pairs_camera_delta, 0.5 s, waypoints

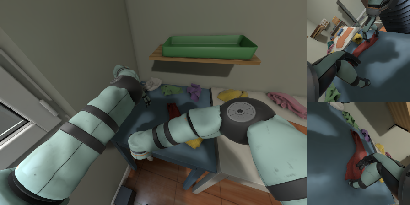R 42 192 528, 17 65 74, 67 -63 40, 42, tips 12 12 104, 17 67 105, 4 68 105. L -68 8 609, 8 73 68, -90 -24 36, 52, tips 13 -7 105, 18 -72 106, 3 -72 105. Base. Head 17 29. Camera 1258, -8 -73 -68

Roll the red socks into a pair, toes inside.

R: position x=+3 y=+0 z=+5 rotation rx=+1.7 ry=+0.9 rz=-1.3 grip=-42 thumb thumb_x=+3 thumb_y=+35 thumb_z=-11 index index_x=+0 index_y=-24 index_z=-5 middle middle_x=+0 middle_y=-14 middle_z=-4 | L: position x=+1 y=+0 z=+0 grip=-1 thumb thumb_x=+0 thumb_y=+0 thumb_z=+0 index index_x=+0 index_y=+0 index_z=+0 middle middle_x=+0 middle_y=+0 middle_z=+0 | base forward=+0 left=+0 turn_left=+0.0
